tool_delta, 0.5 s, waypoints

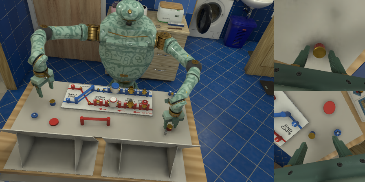R -403 872 874, 1 100 0, -45 1 -90, 69. L 303 1004 792, 1 100 0, 98 -1 18, 51. Base. Camera 1045, 7 68 73, 99 -11 0

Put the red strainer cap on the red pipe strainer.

R500500500 L500499511500500500500 B500500500
